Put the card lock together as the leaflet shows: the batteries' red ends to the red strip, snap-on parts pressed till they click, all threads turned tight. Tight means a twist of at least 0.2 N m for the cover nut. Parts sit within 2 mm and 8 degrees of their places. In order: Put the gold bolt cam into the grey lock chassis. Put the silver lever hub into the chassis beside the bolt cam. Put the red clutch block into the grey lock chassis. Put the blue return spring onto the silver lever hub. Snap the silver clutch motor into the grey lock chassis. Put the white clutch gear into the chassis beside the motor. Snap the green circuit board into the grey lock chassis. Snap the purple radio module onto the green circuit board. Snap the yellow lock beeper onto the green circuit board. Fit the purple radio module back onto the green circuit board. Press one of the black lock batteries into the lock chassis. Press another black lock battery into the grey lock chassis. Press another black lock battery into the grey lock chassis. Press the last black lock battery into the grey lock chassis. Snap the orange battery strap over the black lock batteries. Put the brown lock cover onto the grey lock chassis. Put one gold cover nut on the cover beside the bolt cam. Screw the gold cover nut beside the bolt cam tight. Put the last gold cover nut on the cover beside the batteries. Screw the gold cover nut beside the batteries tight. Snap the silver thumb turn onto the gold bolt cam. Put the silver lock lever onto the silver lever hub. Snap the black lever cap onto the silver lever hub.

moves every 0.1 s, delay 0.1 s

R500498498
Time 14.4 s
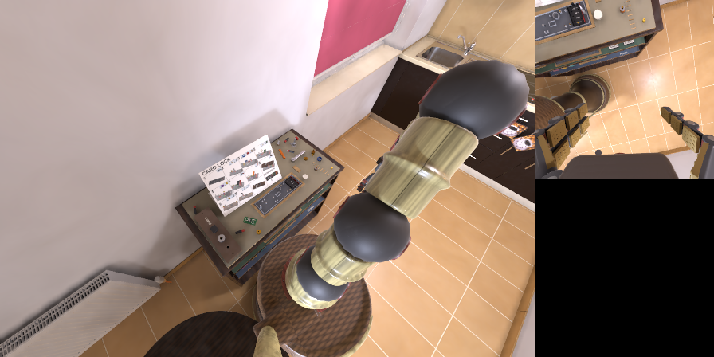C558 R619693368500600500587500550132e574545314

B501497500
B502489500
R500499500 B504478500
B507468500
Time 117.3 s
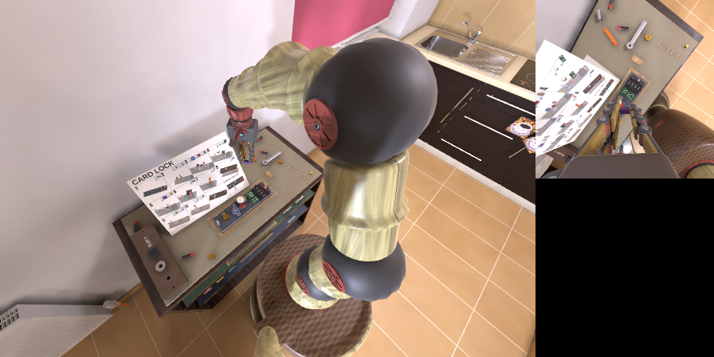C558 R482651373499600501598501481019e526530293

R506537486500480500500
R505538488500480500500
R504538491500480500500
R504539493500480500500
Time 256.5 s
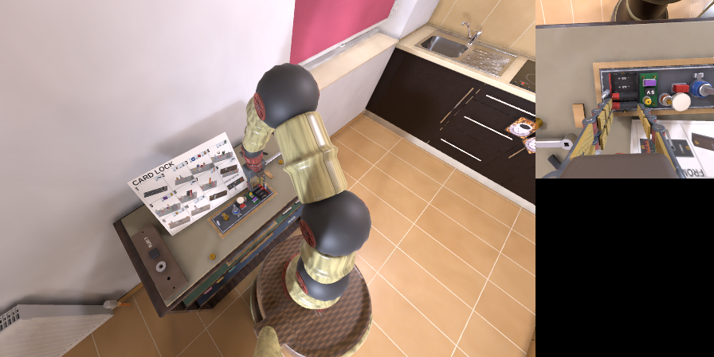C558 R487712379500600500426500432049e512554329

hold
hold
hold
hold
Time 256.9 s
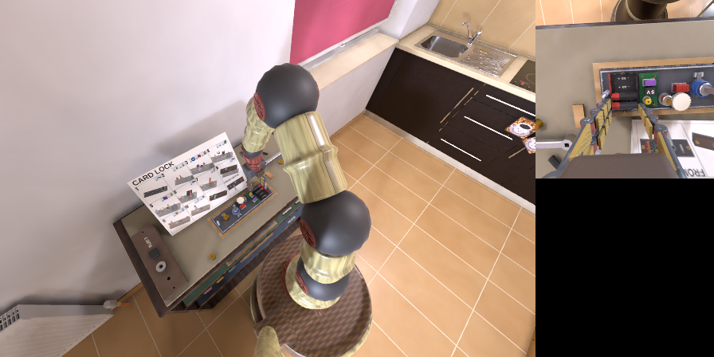C558 R487712379500600500426500433056e512554329

R501497499
R501493499
R501490499
R501490499
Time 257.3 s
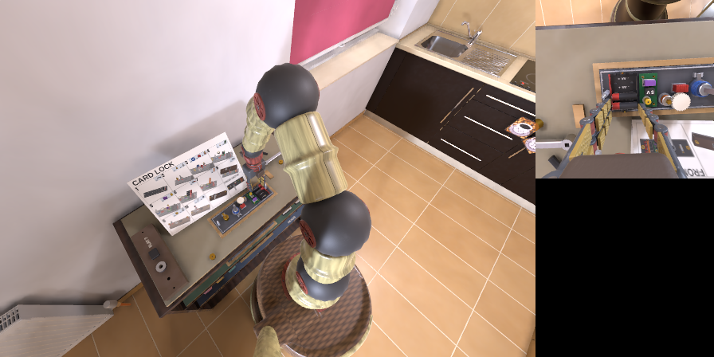C558 R488712379500600500426500433055e512553328

R501494499
hold
hold
R501498500
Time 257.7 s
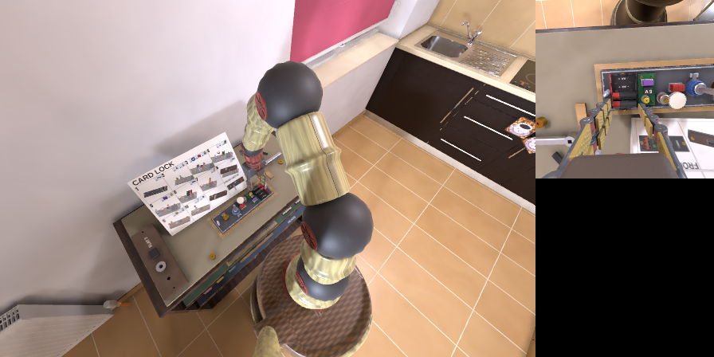C558 R487709379500600500426500433055e512552327

hold
R501498499501500500472
hold
hold
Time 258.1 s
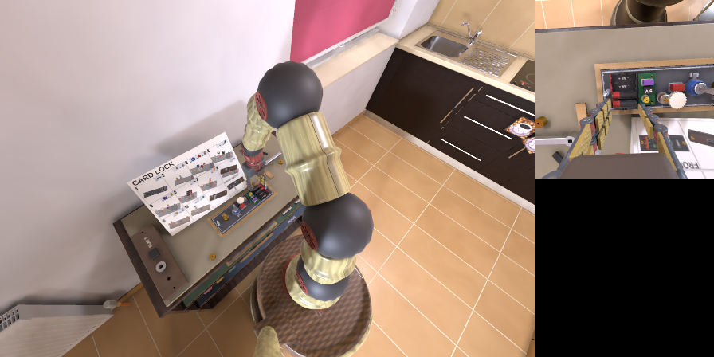C558 R488709379500600500426500433055e512552327

hold
hold
hold
hold
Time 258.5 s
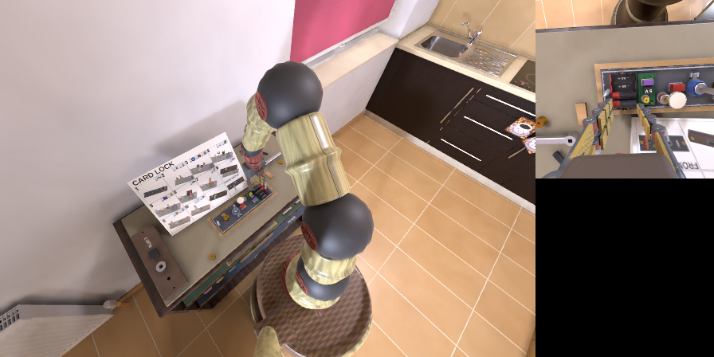C558 R487709379500600501426501433045e512552326

hold
hold
hold
R501502500
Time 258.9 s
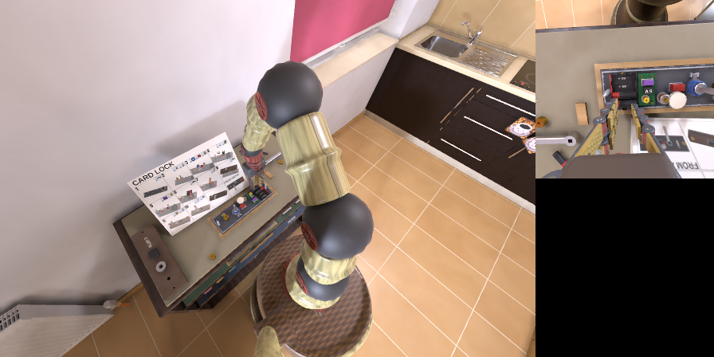C558 R488709379500600501426501433027e512552326

R501509500
R501515500
R501517499
R502516499
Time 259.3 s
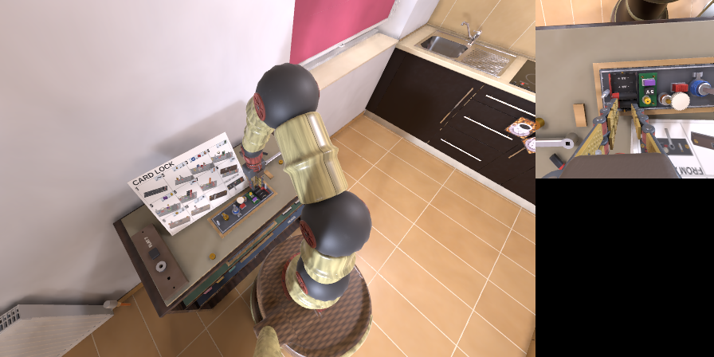C558 R487712380500600501426500433027e511553329

R501517499
hold
hold
hold
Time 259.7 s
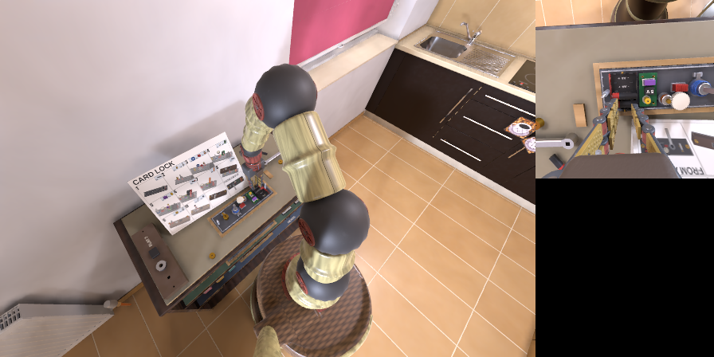C558 R486712381500600500426500433027e510554331

R502502499
R502490499
R502488499
hold
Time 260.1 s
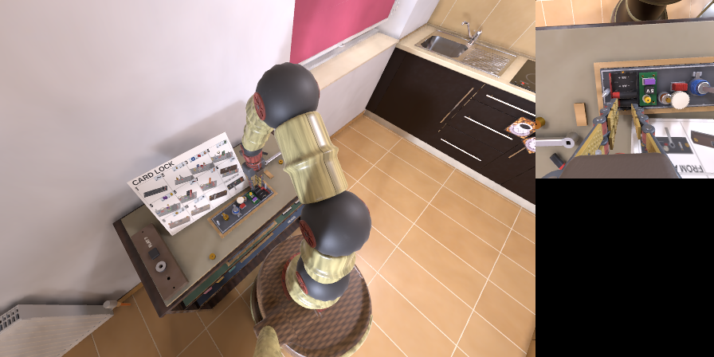C558 R487710379500600500426500433027e512553328

R502495496
hold
hold
R501499500
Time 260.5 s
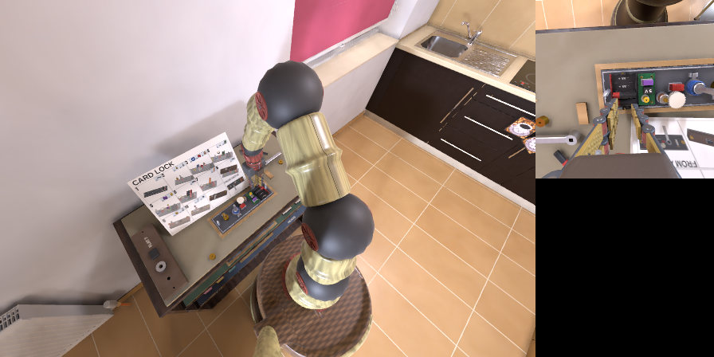C558 R487708379500600501426501433027e512551326

hold
R501499500
hold
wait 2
R503493500500492500540
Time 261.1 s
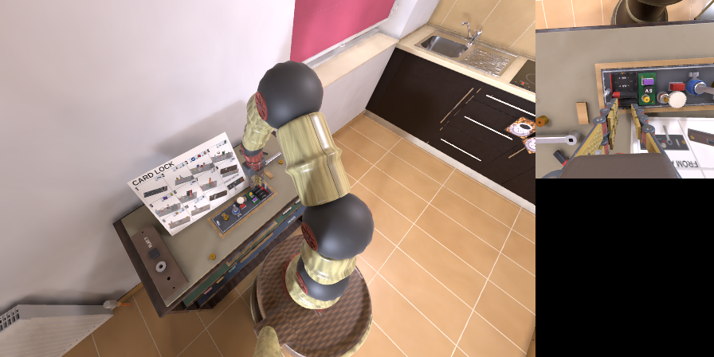C558 R487709379500600501426501433027e513552326

R506488501500485500500
R507488507500481500500
R506493512500480500500
R504498517499480500500
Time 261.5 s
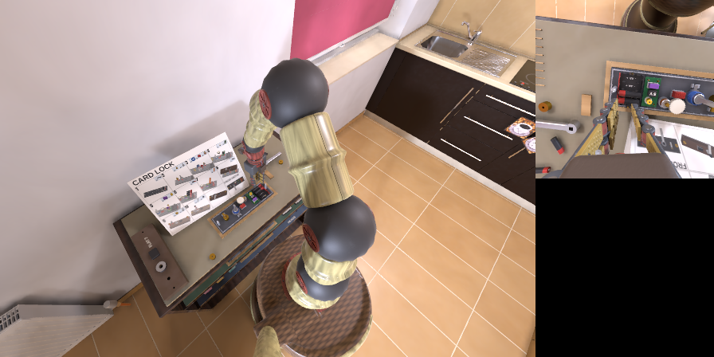C558 R489705381500600501441501419027e514550325

R503499518500480500500
R502499518500480500500
R501497517500480500500
R501497517500480500500
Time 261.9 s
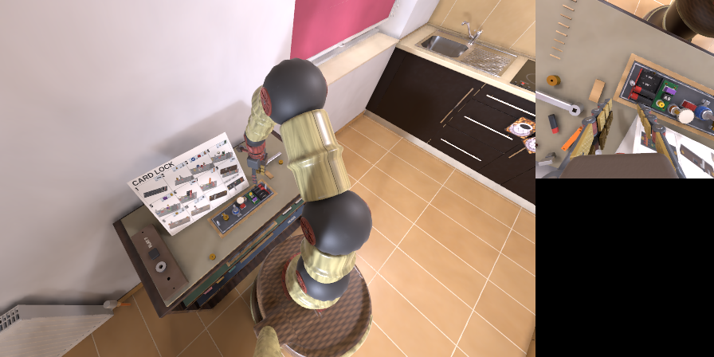C558 R490705387500600500463500407050e515552329

R501498518501480500500
R501499517501481500500
R501499518500481500500
R501499518500480500500
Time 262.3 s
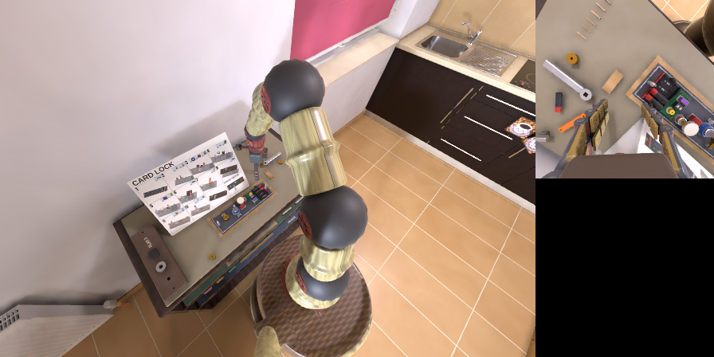C558 R490705395500600501490500401067e515554333

R501498518500480500500
R500498518501480500500
R500498517501480500500
R500499517500480500500
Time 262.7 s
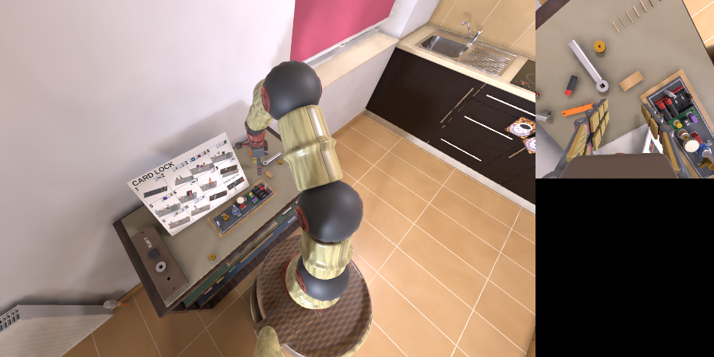C558 R490705403500600500522501402067e514557337

R501499517500481500500
R501498518500481500500
R500498518500480500500
R500498518500480500500
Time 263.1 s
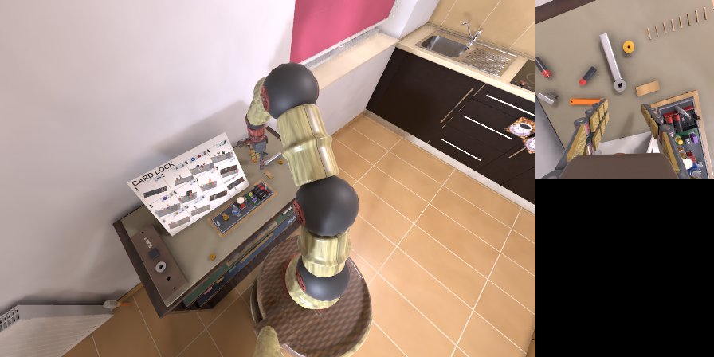C558 R490705410500600500548500412067e514560341

R500499517501480500500
R500498517501480500500
R500498517500480501500
R500498518500481501500
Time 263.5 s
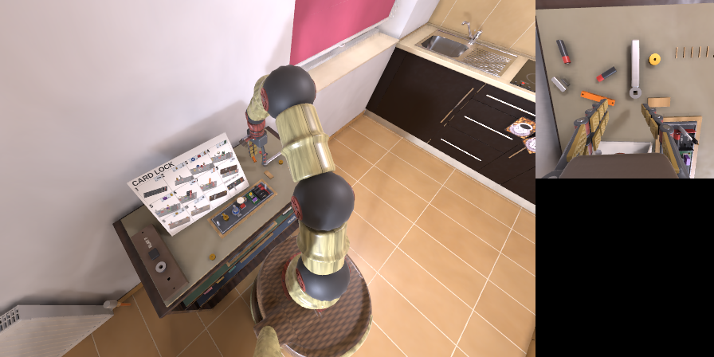C558 R489705418500600500571500429067e514563344

R501499518500481500500
R500499518501480500500
R500498518501480500500
R500498517501480500500
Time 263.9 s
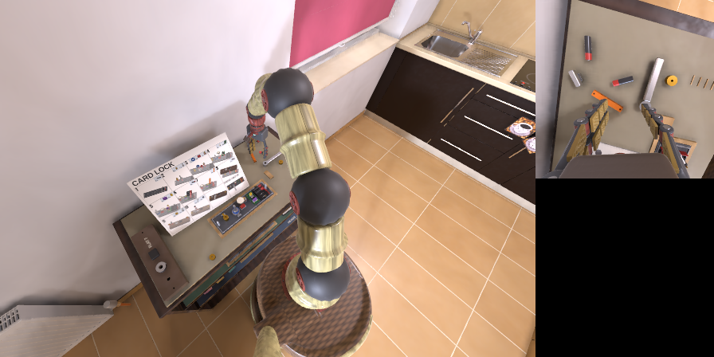C558 R489705425499600500588500452067e514567349

R500498517500480500500
R500499517500480500500
R500499518500481500500
R500498517501481500500
